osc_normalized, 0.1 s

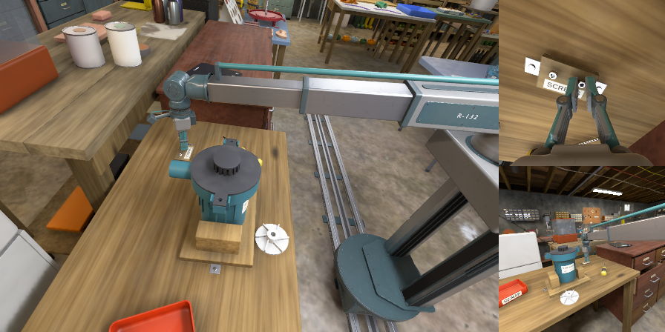R 987 -124 31, 0 0 -100, 39 -92 0, 10. Base. Camera 777 561 607, -4 -73 -69, -99 -5 11

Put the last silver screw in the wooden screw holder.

[0.000, 0.000, 0.000, 0.000, 0.000, 0.000, 0.55, 0.000, 0.000, 0.000]
